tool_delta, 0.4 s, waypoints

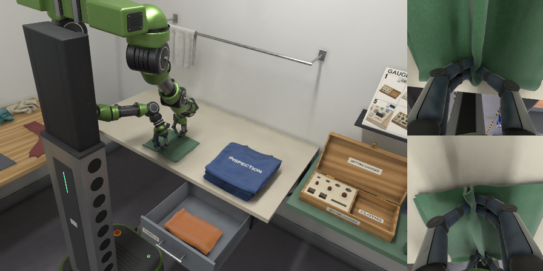R -66 1032 1621, 0 100 0, 83 0 -56, 5, tips 0 -15 145, 12 7 146, -12 7 146. L -162 1031 1469, 0 100 -1, 85 0 -52, 3, tips 0 8 144, 12 -11 147, -12 -12 147. Base. Camera 1854, 4 53 84, 100 -8 0

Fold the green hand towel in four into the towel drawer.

R499500492500500500495t500517493i500486493m500487494 L498500492500500500498t500485493i500514494m500515494
